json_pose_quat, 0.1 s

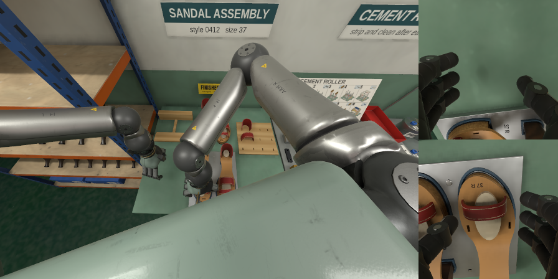R 255 -33 91, 2 2 -100, 35 94 2, 70, tips 0 -44 145, 23 43 146, 0 44 147, -23 43 147. L 413 114 97, 0 1 -100, 82 -57 0, 65, tips 0 42 145, 23 -41 146, 0 -41 147, -23 -41 147. Base. Head -19 58. Camera 120 -22 702, 50 -17 -85, -33 -94 0
{"right": {"position": [0.255, -0.033, 0.091], "rotation": [0.008, 0.177, 0.984, 0.010], "gripper": 0.070, "thumb": [0.000, -0.044, 0.145], "index": [0.023, 0.043, 0.146], "middle": [0.000, 0.044, 0.147], "ring": [-0.023, 0.043, 0.147]}, "left": {"position": [0.413, 0.114, 0.097], "rotation": [0.004, -0.886, -0.464, -0.004], "gripper": 0.065, "thumb": [0.000, 0.042, 0.145], "index": [0.023, -0.041, 0.146], "middle": [0.000, -0.041, 0.147], "ring": [-0.023, -0.041, 0.147]}, "base": [0.000, 0.000, 0.000], "head": [-0.334, 1.013]}

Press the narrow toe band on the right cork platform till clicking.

{"right": {"position": [0.262, -0.012, 0.094], "rotation": [0.005, 0.177, 0.984, 0.008]}, "left": {"gripper": 0.066, "thumb": [0.000, 0.043, 0.145]}}
